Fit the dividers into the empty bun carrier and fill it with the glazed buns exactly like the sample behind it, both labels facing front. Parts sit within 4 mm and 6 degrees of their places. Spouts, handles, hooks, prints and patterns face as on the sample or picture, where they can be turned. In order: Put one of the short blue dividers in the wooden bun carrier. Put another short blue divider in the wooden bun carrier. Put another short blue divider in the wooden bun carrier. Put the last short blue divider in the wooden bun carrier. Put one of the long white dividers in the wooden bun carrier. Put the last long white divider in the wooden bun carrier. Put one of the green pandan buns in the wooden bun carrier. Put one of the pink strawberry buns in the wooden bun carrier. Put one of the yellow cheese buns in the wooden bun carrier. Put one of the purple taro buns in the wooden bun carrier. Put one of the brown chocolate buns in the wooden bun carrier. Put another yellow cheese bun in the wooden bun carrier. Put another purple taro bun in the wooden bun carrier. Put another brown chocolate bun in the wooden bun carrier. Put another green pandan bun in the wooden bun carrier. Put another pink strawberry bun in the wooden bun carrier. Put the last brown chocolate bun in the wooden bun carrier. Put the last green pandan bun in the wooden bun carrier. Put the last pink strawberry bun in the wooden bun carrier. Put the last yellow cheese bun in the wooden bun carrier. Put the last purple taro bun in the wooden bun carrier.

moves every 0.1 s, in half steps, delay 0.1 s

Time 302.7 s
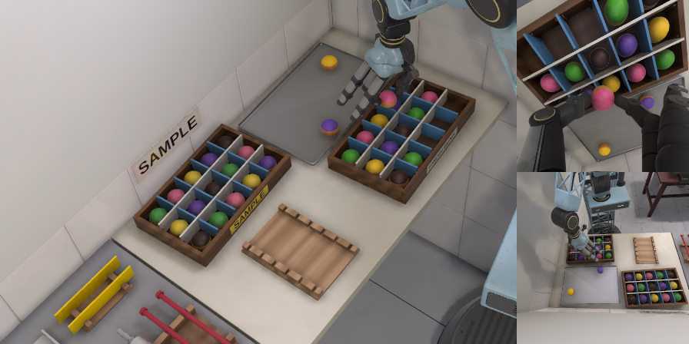C551 R542853585494600499407494464038t500468676i530613667m500529678r470617664e584709504

R565502428498534498500e561474454
R565506426498524500500e567476464
R562514434
R543520452500502498500
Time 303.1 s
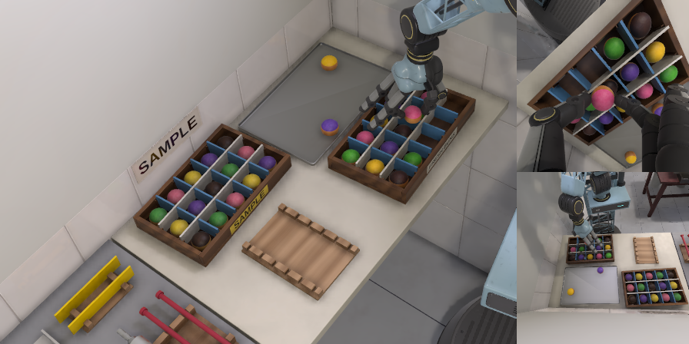C551 R556855570494600499401494484038t500468676i530613667m500529678r470617664e598704496

R522522474
R508516492498500498500
hold
hold
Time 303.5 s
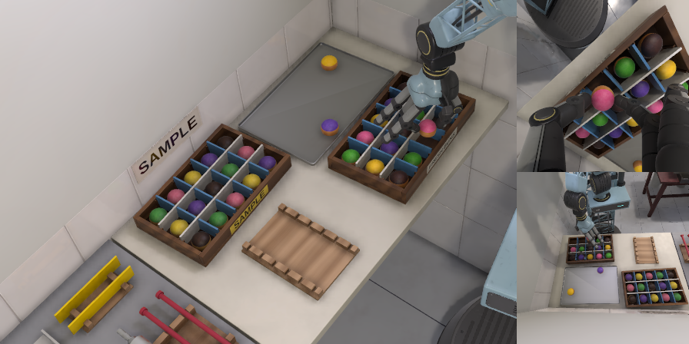C551 R560858565495600500401495485038t500468676i530613667m500529678r470617664e600704496

hold
R500500500
Rt500503500i500504497
hold
hold
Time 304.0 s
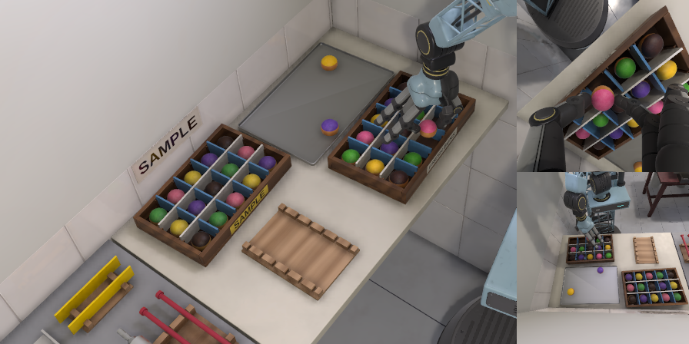C551 R560858565495600499401495485038t500468676i530613667m500529678r470617664e599704496

R500514500t500501500i500501499m500498500
R500528500t500499500i500498502m500499500
R498528500m500501500
R500516500t500498500
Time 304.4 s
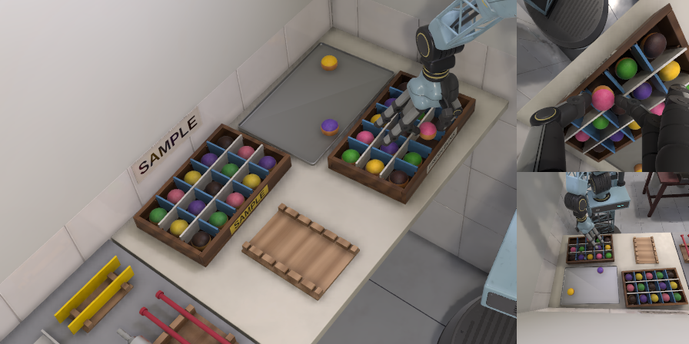C551 R560862565495600499401495485038t500468676i530613667m500530678r470617664e595705497

Rm500502500
R500498500500500502500t500497500i500502499m500502500r500501499
R496486499499500506500t500497500i500505496m500503500r500503497
R492478498499500514500i500507494r500505496
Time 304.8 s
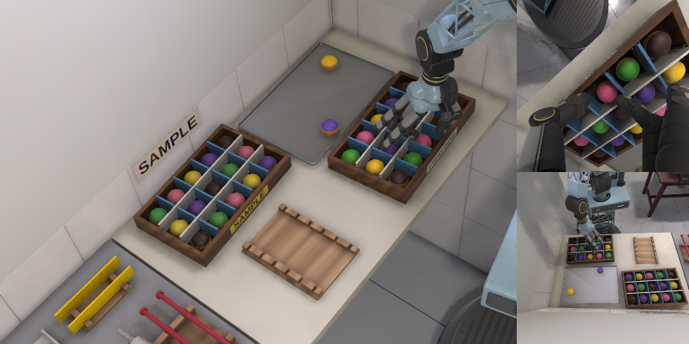C551 R560863565494600499401494485042t500466676i530614666m500532678r470617664e596705498

R482480496497500524500r500506495
R472488496495500530500i500505496r500505496
R470494497496500528500i500505496r500503497
R476496497497500524500i500505496
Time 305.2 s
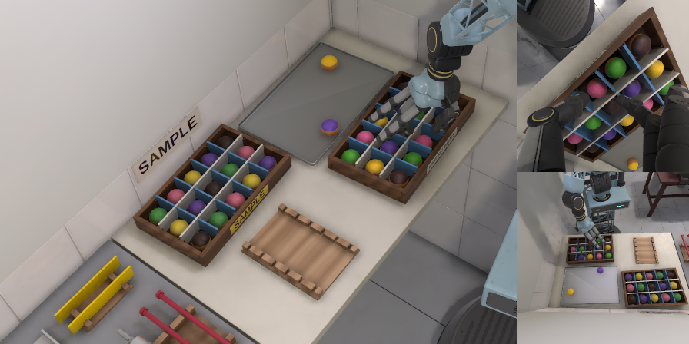C551 R555859564477597497404477485046t500464676i530616665m500533678r470623659e602704499

R486498497i500505496
Ri500505496r500504496
Ri500505496
Ri500505496
